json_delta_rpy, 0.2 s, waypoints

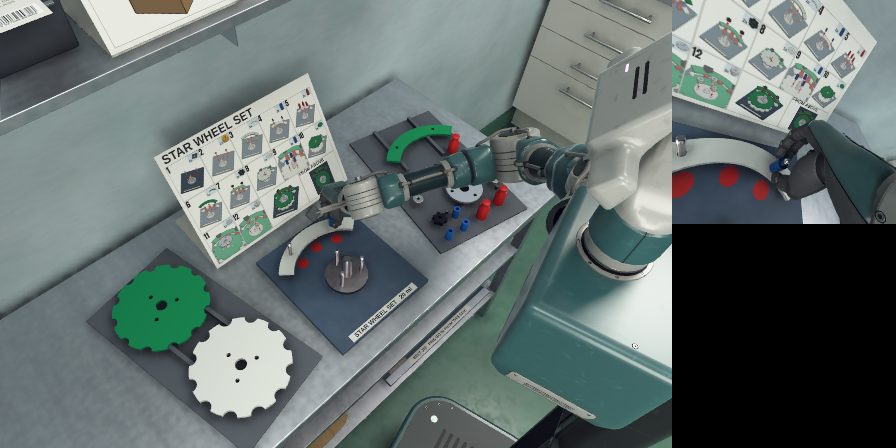R 545 -207 831, 6 0 -100, 81 -58 4, 21, tips 15 29 124, 24 64 125, 6 65 125, -10 41 61, -22 39 56. Base. Camera 147 420 1812, 31 -51 -80, -85 -53 1

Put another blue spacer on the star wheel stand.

{"arm": {"position": {"x": -0.9, "y": -0.9, "z": 12.5}, "rotation": {"roll": 0.0, "pitch": 0.0, "yaw": 0.2}, "grip": 0.23, "thumb": {"thumb_x": 0.2, "thumb_y": -0.3, "thumb_z": 0.0}, "index": {"index_x": 0.0, "index_y": 0.7, "index_z": 0.0}, "middle": {"middle_x": 0.0, "middle_y": 1.1, "middle_z": 0.0}, "ring": {"ring_x": 0.0, "ring_y": 0.0, "ring_z": 1.9}, "little": {"little_x": 1.0, "little_y": 0.1, "little_z": 1.6}}, "base": {"forward": 0.0, "left": -0.1, "turn_left": 0.0}}
